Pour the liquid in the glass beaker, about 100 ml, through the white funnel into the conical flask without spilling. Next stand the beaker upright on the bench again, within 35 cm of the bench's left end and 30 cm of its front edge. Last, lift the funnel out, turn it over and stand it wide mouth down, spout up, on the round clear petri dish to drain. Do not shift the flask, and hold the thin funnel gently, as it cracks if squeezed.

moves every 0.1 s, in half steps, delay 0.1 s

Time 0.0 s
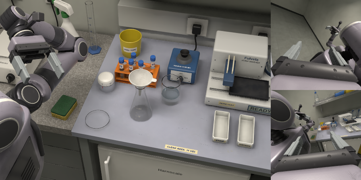C546 R452686360506510599599509493094e432747282 L435683440550529418428461442094e440722517

hold
L515502503501496504500
L536504506503492513500
L563508520507488521500
L587516537510484525500
L601528556515484524500
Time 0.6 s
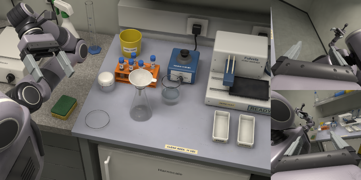C546 R452686360506510599599509493094e432747282 L445684443551537423436456437094e440723517

L602540574520486517500
L598546587522490511500e501546489
L591550594524492506500e480544498
L583554600527496504500e460532508
L578556601528500503500e451520512
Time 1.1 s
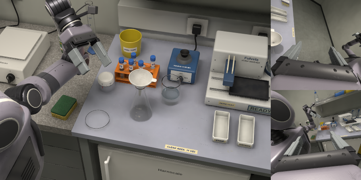C546 R452686360506510599599509493094e431747282 L470695463552556436448461424094e441733515

L575556604527502501500e447508515
L572558606527504501500e449496516
L569558609528506500500e453484518
L568558607528506500500e466476515
L565558607528508500500e483472511
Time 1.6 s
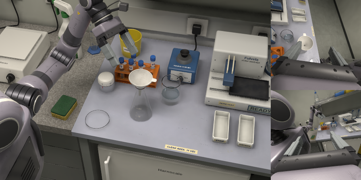C546 R452686360506510599599509493094e431747282 L489710490549571449445479419094e428734519

L564558608528510500500
L566566601526510500500
L567576587524510501500
L565584560520508499500
L560586526514504499500
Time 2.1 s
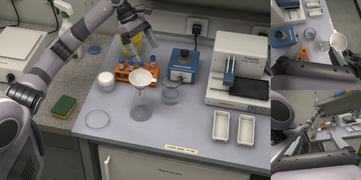C546 R452686360506510599599509493094e432747282 L506728515544581461438496422094e427727520

L547574500
L532556489504500499500
L520532489
hold
hold
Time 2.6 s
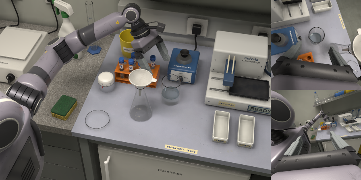C546 R452686360506510599599509493094e432747282 L515743514543583465437500422094e427727520

L500500500
hold
L503504497499500498493
L509514492
L515530487500498500500
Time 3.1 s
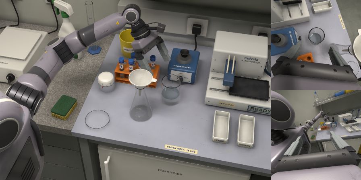C546 R452686360506510599599509493094e432747282 L516743514544582464437500422094e427727520

L523544481
L529554476500498500497
L532554476
L529552479
L526546481
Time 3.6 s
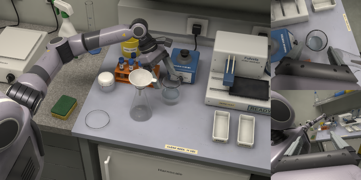C546 R452686360506510599599509493094e432747282 L523757508544583465438500422084e429725520

L523542481500500500496
L518534485
L514524491
L507512496
hold
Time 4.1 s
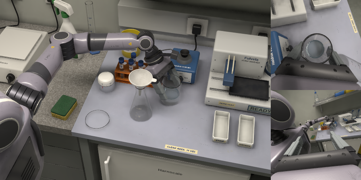C546 R452686360506510599599509493094e432747282 L528765505544583465438500421080e431720520

hold
L500500500500500500493
hold
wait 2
L499500498500500500493
hold
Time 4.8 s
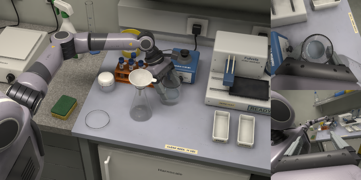C546 R452686360506510599599509493094e432747282 L528765505544583465438500421075e432720520

hold
L500500500500502500504
hold
hold
hold
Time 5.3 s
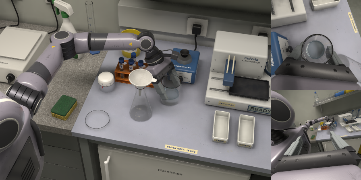C546 R452686360506510599599509493094e432747282 L528765504544583465438500422074e432720520

hold
hold
hold
L512484498
L525466495
L537442495507500505500e547398482
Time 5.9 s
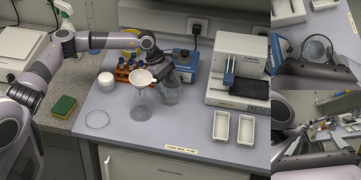C546 R452686360506510599599509493094e432747282 L529763504544583464438499422074e432718520

L539430497512502511500
L536426499518506519500
L525432505524508526500
L510434510530508530500
L494434515530508527500
